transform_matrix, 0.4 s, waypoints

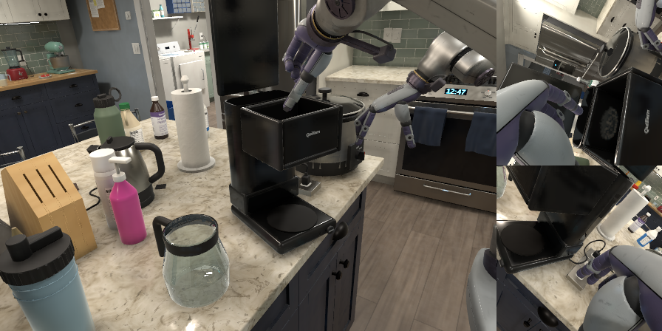R 372 -183 207, -1 1 -100, 100 -4 -2, 106, tips 16 -12 136, 28 115 137, 5 116 138, -18 116 134. L 541 80 398, 55 -13 -83, -18 94 -27, 63, tips 17 7 137, 28 -108 138, 5 -36 98, -11 -31 88. Camera 358 709 535, 38 -83 -41, -92 -39 -6
right matrix: 0.038 0.999 -0.015 0.372 0.999 -0.038 0.012 -0.183 0.012 -0.015 -1.000 0.207; gripper: 0.106; thumb: 0.016 -0.012 0.136; index: 0.028 0.115 0.137; middle: 0.005 0.116 0.138; ring: -0.018 0.116 0.134
left matrix: -0.816 -0.184 0.548 0.541 -0.301 0.945 -0.131 0.080 -0.494 -0.272 -0.826 0.398; gripper: 0.063; thumb: 0.017 0.007 0.137; index: 0.028 -0.108 0.138; middle: 0.005 -0.036 0.098; ring: -0.011 -0.031 0.088

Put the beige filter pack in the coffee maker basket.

right matrix: 0.038 0.999 -0.014 0.372 0.999 -0.038 0.011 -0.182 0.010 -0.015 -1.000 0.207; middle: 0.005 0.115 0.139
left matrix: -0.831 -0.262 0.490 0.513 -0.349 0.933 -0.092 0.150 -0.433 -0.247 -0.867 0.402
